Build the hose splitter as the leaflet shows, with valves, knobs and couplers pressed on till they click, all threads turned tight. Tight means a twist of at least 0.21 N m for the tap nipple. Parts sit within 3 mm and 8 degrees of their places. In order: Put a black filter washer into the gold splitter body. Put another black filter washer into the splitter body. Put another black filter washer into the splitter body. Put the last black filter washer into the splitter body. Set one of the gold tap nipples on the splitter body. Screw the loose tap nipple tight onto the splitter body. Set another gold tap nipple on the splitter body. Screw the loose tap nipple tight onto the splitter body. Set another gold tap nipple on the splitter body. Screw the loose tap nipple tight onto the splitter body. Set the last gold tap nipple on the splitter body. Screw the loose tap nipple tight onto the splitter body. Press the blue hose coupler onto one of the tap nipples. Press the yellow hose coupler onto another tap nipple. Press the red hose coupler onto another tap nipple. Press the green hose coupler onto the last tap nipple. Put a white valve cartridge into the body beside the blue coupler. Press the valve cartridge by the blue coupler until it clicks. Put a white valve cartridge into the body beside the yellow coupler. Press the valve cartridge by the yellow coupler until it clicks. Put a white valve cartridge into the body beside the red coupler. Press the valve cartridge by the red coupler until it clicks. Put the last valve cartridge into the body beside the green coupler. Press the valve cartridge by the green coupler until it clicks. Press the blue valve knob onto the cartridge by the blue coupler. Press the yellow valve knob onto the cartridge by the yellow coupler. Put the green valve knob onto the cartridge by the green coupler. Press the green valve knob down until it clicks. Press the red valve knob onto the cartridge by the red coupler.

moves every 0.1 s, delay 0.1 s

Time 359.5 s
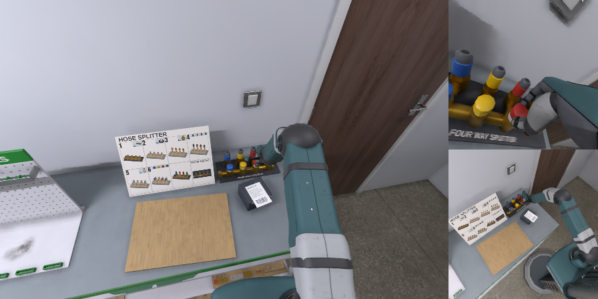C547 R543713429488599511519491598015t514526624i515566625m507545563e546594341

R500506500
R500511499
R500514499
R500514499
R500514499
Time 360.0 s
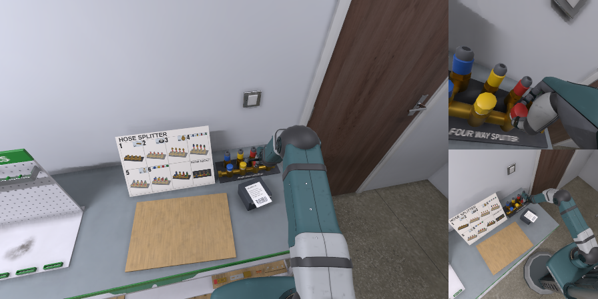C547 R543715430488599512519491598014t514526623i515566625m507545563e546596343

hold
R501513499
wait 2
R500504499
R500497499
R500496499
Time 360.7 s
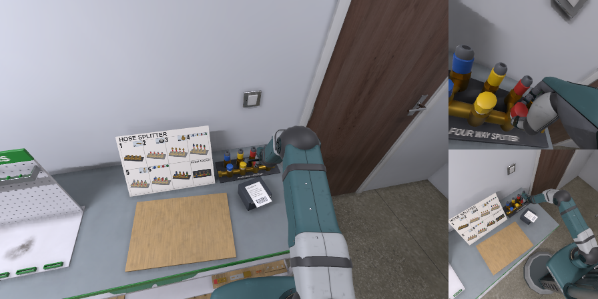C547 R543715429488599511519491598014t516526623i515566625m507545563e546595342

hold
hold
R500499500t503529489i506469487
R500500500t501511497i502489497
R500501499t500499500i500501500
